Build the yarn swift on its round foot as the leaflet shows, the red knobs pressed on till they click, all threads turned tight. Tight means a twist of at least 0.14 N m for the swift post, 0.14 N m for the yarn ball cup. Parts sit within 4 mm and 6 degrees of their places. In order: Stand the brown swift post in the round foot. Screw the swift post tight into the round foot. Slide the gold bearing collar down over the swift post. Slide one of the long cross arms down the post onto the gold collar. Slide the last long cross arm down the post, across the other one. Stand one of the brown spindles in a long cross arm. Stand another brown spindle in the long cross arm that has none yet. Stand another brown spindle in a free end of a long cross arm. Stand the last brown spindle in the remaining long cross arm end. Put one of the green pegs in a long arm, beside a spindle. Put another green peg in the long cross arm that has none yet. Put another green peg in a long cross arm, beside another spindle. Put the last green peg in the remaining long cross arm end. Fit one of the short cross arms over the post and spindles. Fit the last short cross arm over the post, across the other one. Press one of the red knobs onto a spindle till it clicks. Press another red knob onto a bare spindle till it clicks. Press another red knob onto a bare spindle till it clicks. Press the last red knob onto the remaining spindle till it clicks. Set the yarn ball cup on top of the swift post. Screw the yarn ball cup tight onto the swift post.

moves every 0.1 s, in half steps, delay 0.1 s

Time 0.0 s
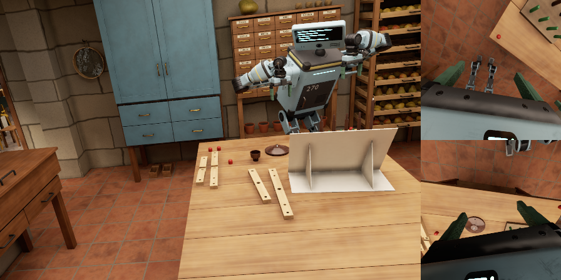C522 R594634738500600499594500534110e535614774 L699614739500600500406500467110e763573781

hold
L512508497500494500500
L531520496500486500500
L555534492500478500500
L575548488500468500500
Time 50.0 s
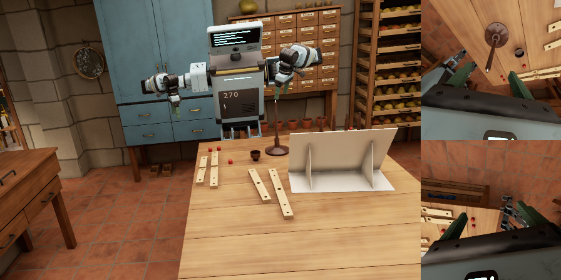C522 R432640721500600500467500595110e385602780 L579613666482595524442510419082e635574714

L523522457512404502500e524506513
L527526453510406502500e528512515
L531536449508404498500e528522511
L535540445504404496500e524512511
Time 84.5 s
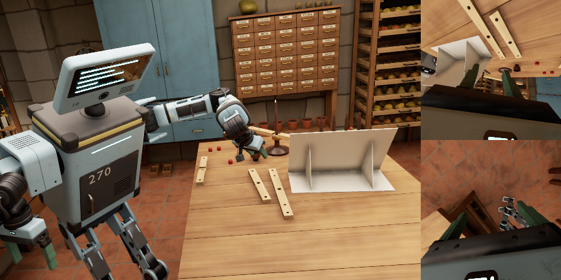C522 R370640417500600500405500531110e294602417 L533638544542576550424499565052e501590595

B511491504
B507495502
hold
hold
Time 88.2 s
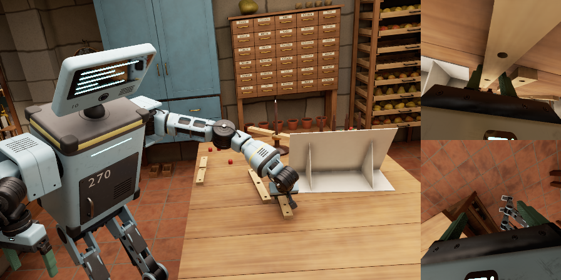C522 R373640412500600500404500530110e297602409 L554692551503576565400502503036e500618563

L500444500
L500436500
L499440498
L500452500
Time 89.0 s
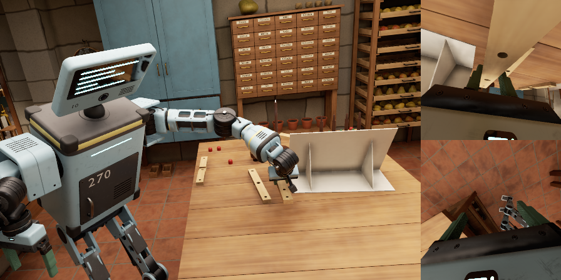C522 R373640412500600500404500530110e297602409 L554674551504576565400502503036e502607569

hold
L488478491496496498500
L478458484492492496500
L467442487484490492500
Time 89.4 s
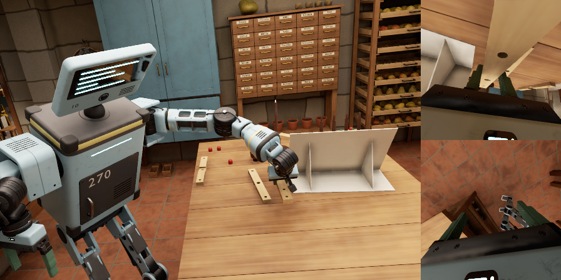C522 R373640412500600500404500530110e297602409 L553673551503577564400503501036e503606571

L457434490481488492500e500450568
L451420492488496497500e499446551
L449414489502504503500e495436519
L447412477513508507500e492426483
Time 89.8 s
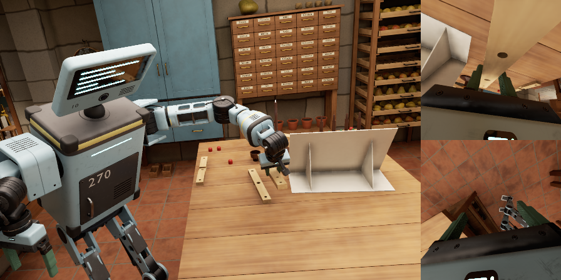C522 R373640413500600500404500530110e297602409 L544659548504584555400508495036e503596583

L446414469519508508500e488422461
L455428471516506508500e488436461
L467446477511506504500e488450469
Re500504500 L483474491507504502500e493474480
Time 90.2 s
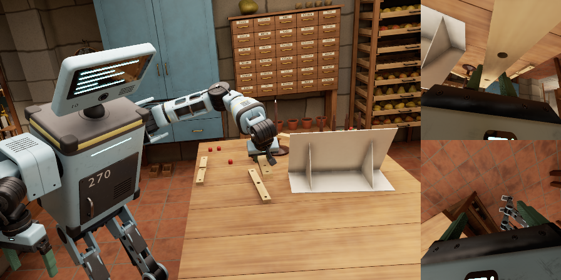C522 R373640412500600500404500530110e297602409 L534641543503578562400504501036e501581578

L495488496
hold
hold
hold
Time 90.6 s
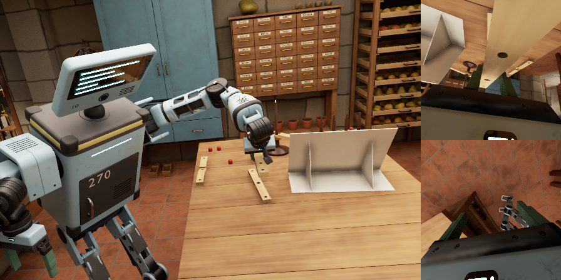C522 R373640412500600500404500530110e297602409 L531638542504576565400503503036e500577576

hold
B499501500
B498502499
B496504499
B494506498
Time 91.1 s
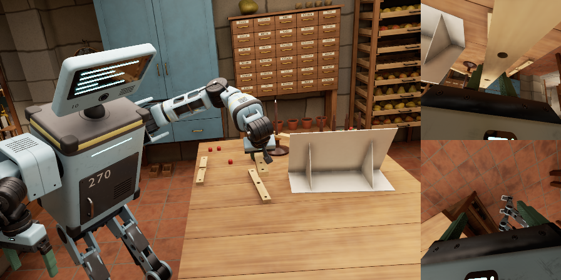C522 R373640413500600500404500530110e297602410 L531638542504576565400502503036e500577576

B491508497
B489510496
B487512496
B485514496
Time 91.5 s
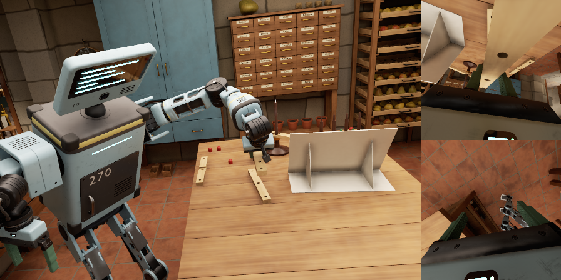C522 R371640418500600500405500530110e295602415 L531638546504576565400502504036e499577580

B482516495
B480518494
B479520493
B477522493
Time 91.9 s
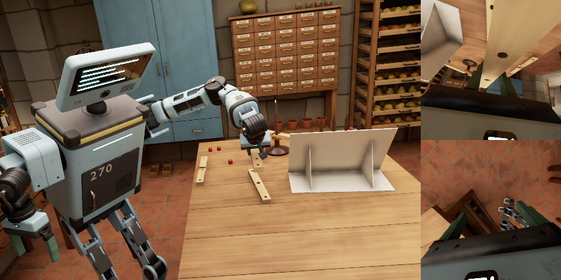C522 R367640428500600500405500532110e292602426 L529638553505576564400502505036e498577588

B475524492
B473525491
B471526491
B470528491
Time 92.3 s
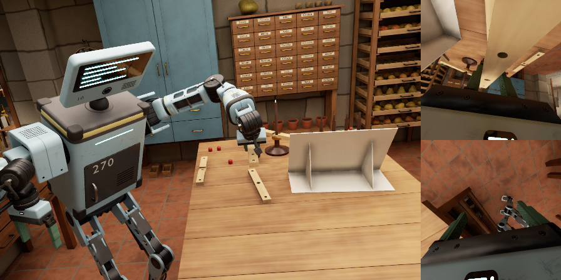C522 R362640443500600500406500534110e287602443 L527638564507576564400502508036e497577599

B469530490
B467532489
B465533489
B464534489
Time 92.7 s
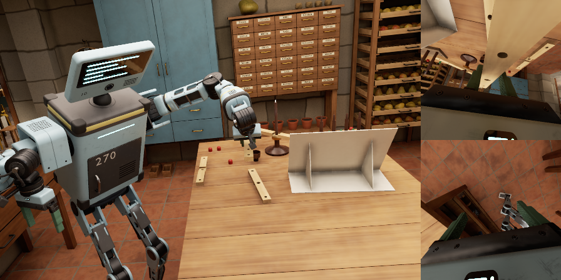C522 R356640461500600500407500537110e281602464 L525638578509576564401502511036e496577614

B463535489
B462536488
B461537488
B459538487
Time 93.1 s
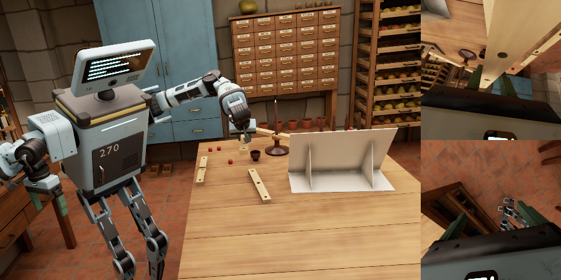C522 R350640484500600500408500540110e275602489 L523638594511576564401503514036e495577632

B459538487
B459539487
B458540487
B457540487
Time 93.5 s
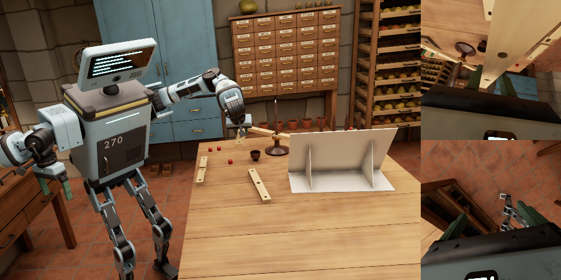C522 R344640509500600500410500544110e270602517 L521638613514576563402503518036e495577651

B457540487
B457541486
B457541486
B457541486
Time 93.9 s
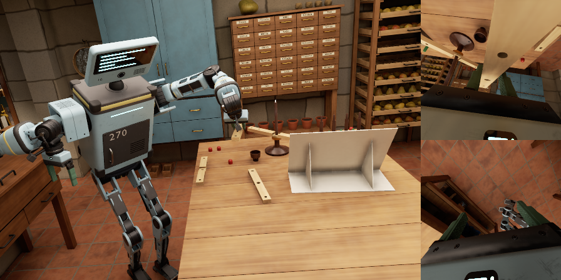C522 R339640536500600500412500547110e265602547 L520638632516576563402503522036e496577672

B457541487
B456541487
B457541487
B457540486
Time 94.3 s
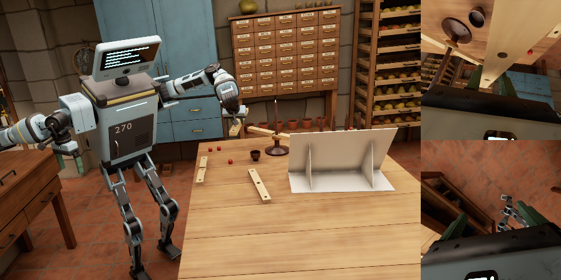C522 R336640563500600500414500551110e262602577 L520638652519576562403503526036e497577692

B458539486
B459539487
B460538488
B460537488
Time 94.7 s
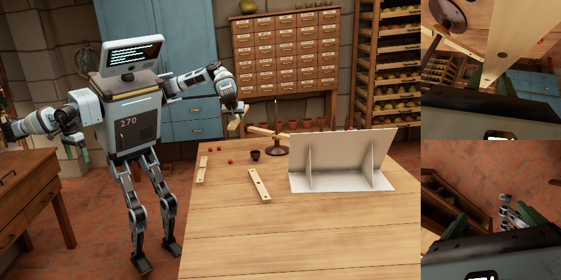C522 R333640590500600500416500555110e259602607 L521638671521576561405503530036e500577712

B462536488
B463535488
B464534488
B465533489
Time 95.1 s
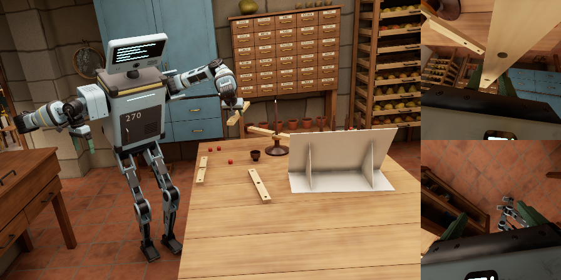C522 R331640614500600500418500558110e258602634 L522638688523576560406503533036e502577730

B466532490
B468530490
B469529490
B471527491
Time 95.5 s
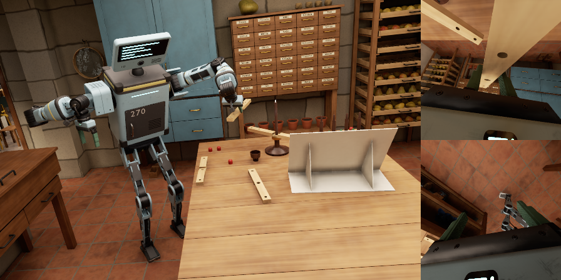C522 R331640636500600500420500560110e259602658 L524638703525576559407503536036e505577746

B473526492
B475524492
B476522492
B478520493
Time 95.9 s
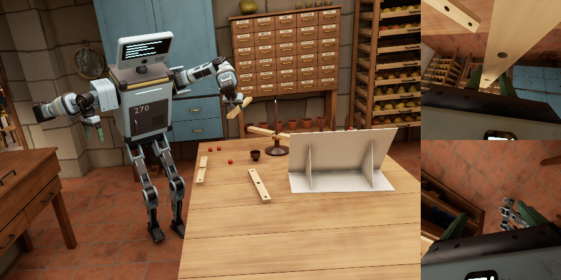C522 R331640653500600500422500562110e259602677 L526638716527576559408503539036e508577759

B480519494
B482517495
B484515495
B486512496
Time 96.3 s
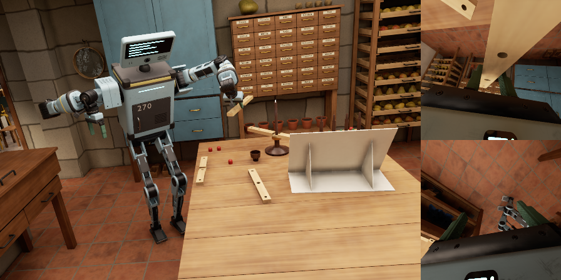C522 R331640666500600500423500564110e260602691 L527638725528576558409503541036e511577768

B489510496
B491509497
B493507498
B495505499
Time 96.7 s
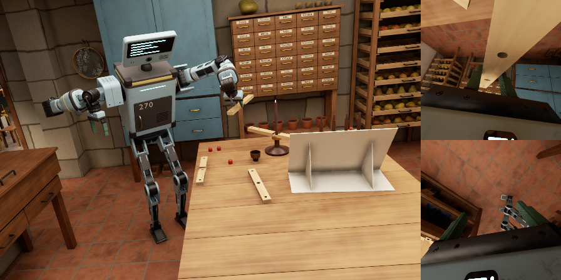C522 R331640673500600500424500565110e261602699 L528638730529576558409503542036e512577773

hold
B499501499
B500502499
B502505499
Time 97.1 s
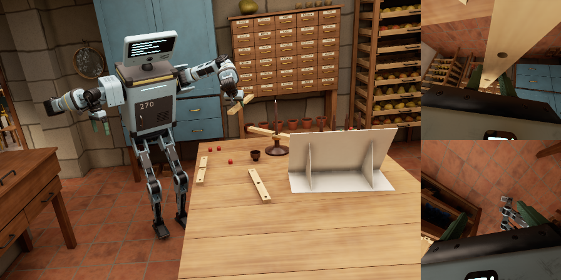C522 R331640675500600500424500565110e261602702 L528638731529576558409503542036e513577775

B503508498
B504510497
B505513497
B506516497
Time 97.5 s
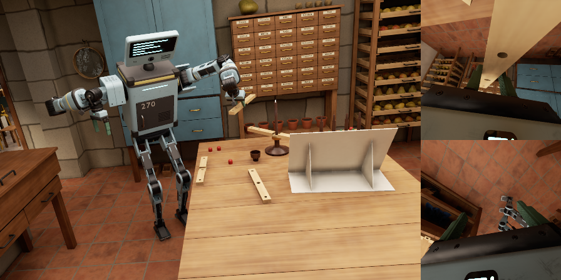C522 R334640676500600500424500565110e263602703 L531638731529576558410503543036e516577774

B507518496
B507520495
B508523494
B509525494
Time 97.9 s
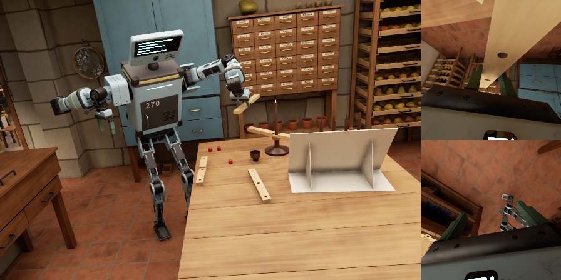C522 R341640677500600500425500566110e270602705 L538638730530576557410503544036e524577774

B511527494
B511529493
B512530493
B512532492
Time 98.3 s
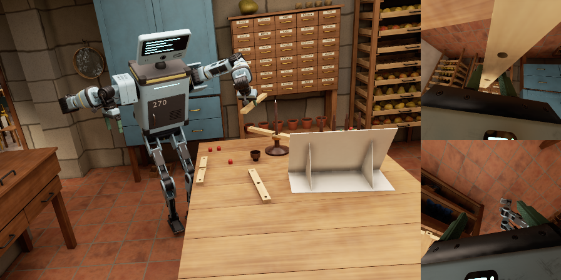C522 R351640680500600500426500568110e281602709 L550638729531576557411503545036e536577773

B513534492
B514535491
B514536491
B514537491
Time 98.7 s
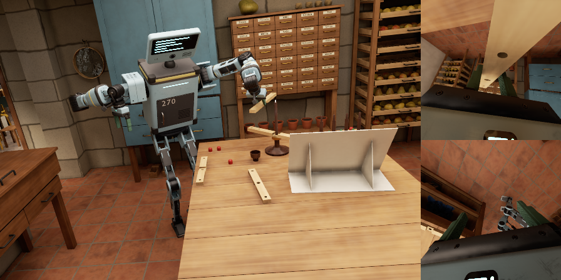C522 R364640683500600500428500569110e295602714 L564638727532576556412503548036e551577771

B514538491
B515539491
B515539491
B515539491
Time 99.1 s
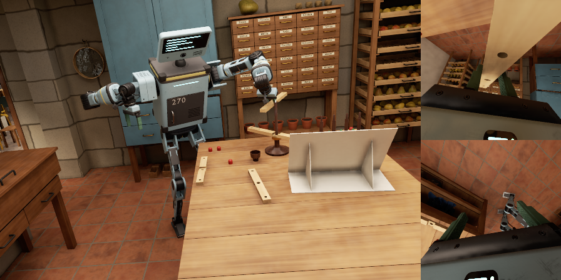C522 R378640686500600500430500571110e310602719 L579638724534576555413503550036e568577769

B516540490
B516540490
B515540490
B515539491
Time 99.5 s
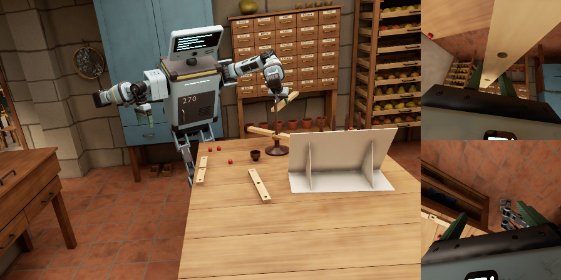C522 R394640688500600500432500573110e327602723 L596638721536576554415503553036e585577766

B515538491
B514537491
B513536491
B513535492
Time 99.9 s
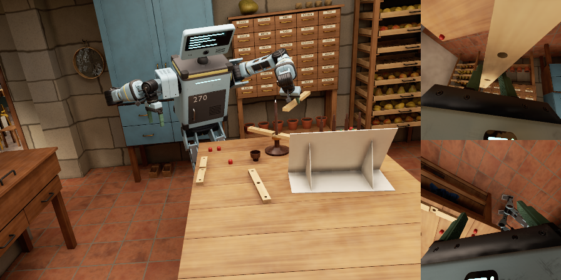C522 R409640690500600500434500575110e343602727 L612638717537576553416502555036e603577762

B513534492
B513533492
B512531492
B511529493
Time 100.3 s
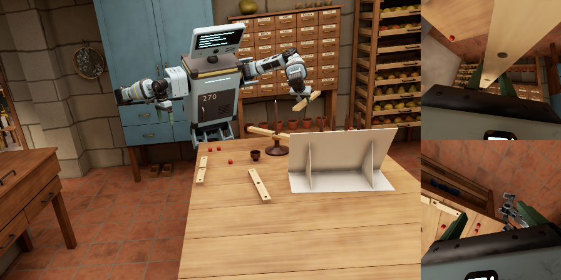C522 R422640692500600500436500577110e357602730 L626638713538576552418503557036e618577759

B510527494
B510525494
B509523494
B508521495
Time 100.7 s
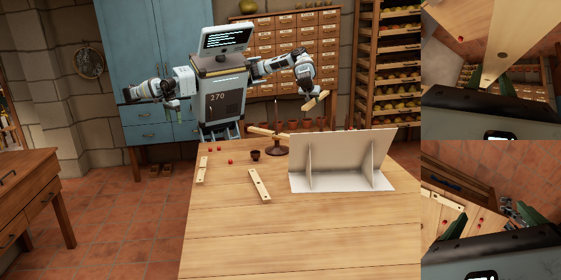C522 R433640693500600500438500578110e369602732 L637638710539576551419503559036e630577756

B507519496
B506516496
B505513497
B504511498
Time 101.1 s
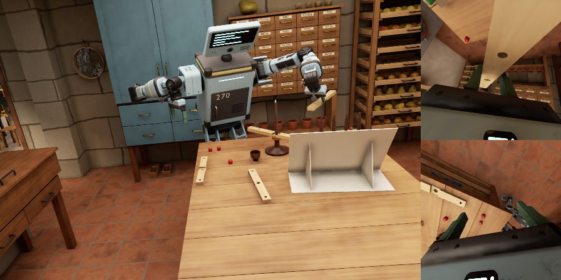C522 R440640693500600500439500579110e377602734 L645638708540576551420502560036e638577754

B503508498
B502505498
hold
hold
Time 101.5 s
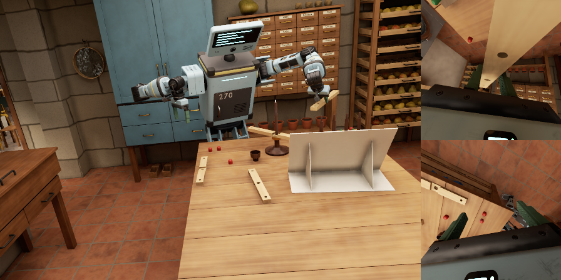C522 R444640694500600500439500580110e380602735 L648638707540576550420502560036e642577753

L496496499500504500500
L484488491501528504500
L470478481499554510500
L459468475498570514500
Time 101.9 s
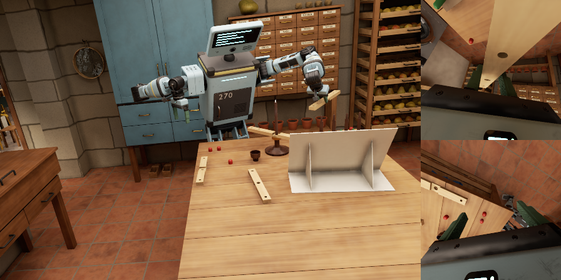C522 R443640694500600500439500580110e380602735 L646637706544577547426501567036e642576753

L451464475498576514500
L447462475498578512500
L445460475497578511500e506472529
L442456476495578509500e509472534
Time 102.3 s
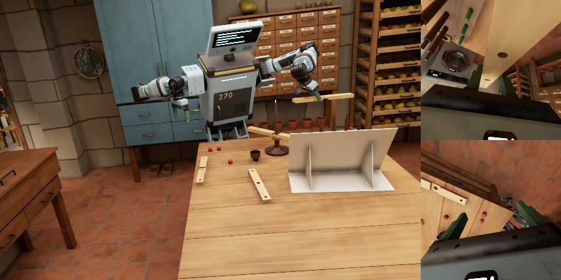C522 R443640694500600500439500580110e380602735 L636630700554582517474497596036e643571758

L437454479496578507500e510478535
L434454482496578505500e509482532
L432454483495578503500e510486530
L428452482495578503500e510490528
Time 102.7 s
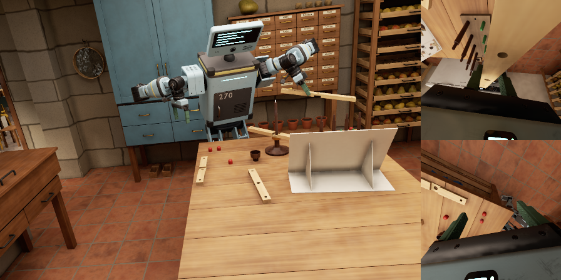C522 R443640694500600500439500580110e380602735 L623620696548586482534500594036e645566765

L428454482495578503500e511496526
L426458484496580501500e512502522
L425458486494580500500e513504521
L424468487491580502500e513510519
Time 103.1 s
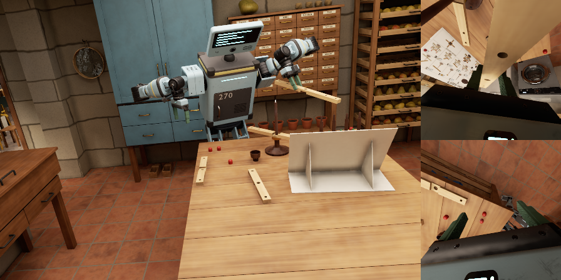C522 R444640694500600500439500580110e380602735 L607610692527585455581504558036e647565771

L426478488491580502500e513516512
L428488489492582500500e513524504
L432498490490582499500e515530500
L438516492490582499500e516538496
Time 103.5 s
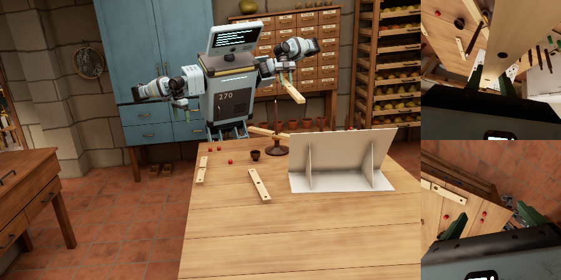C522 R444639694500600500439500580110e380602735 L590605690495582443600506499036e650568773

L444528493488582498500e514546490
L451536496488576498500e510544486
L461536497490564499500
L477522499494538500500
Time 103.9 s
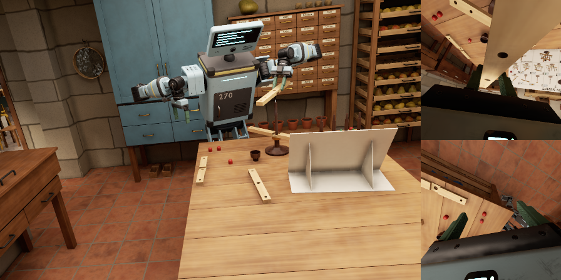C522 R444640694500600500439500580110e380602735 L578610689462578450581502441036e652577771

L492508500
hold
hold
hold
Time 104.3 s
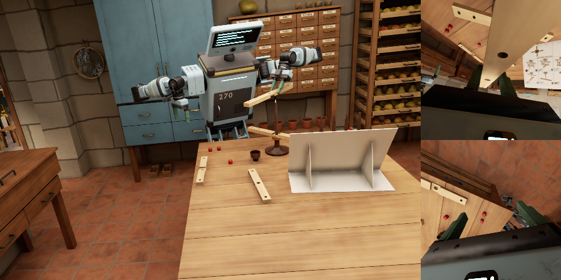C522 R444640694500600500439500580110e380602735 L574613688454577455570500429036e652580769

L500500500499502502500
L507502492
L521506479
L527512473499502502500
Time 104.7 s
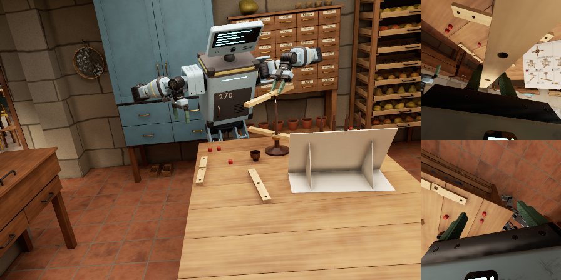C522 R443640694500600500439500580110e380602735 L576613687453577456569500428036e653581769

L528518471
L522524477498500501500
L509530490
L502546499
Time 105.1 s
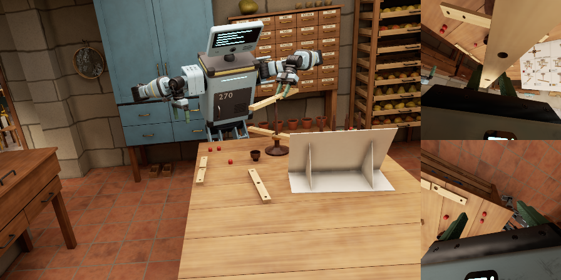C522 R444640694500600500439500580110e380602735 L581618682452576456569501427036e653584768

L500568500e506524502
L502588501e504530499
L502598501e503536497
L500600500e503538497
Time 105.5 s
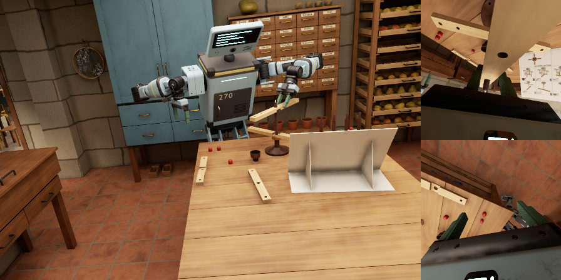C522 R443640694500600500439500580110e380603734 L581634682452576455569501427036e654589768

L500604500e498540491
L502600501e498540491
L502588501e497536491
L502572501
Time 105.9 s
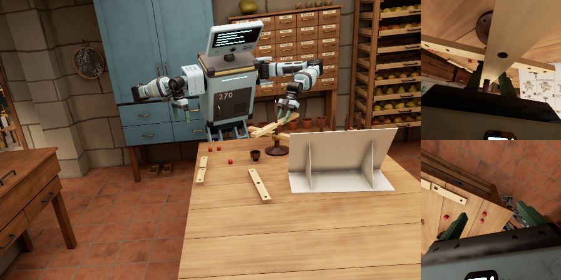C522 R443640694500600500439500580110e380602735 L581656682452576456569501427036e654598767

L500544500
L500524500
L500508500
hold
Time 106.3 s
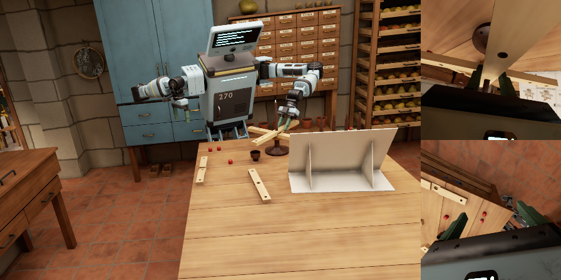C522 R444640694500600500439500580110e380602735 L581665682452576455569501427036e653603765

hold
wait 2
L502498499
hold
hold
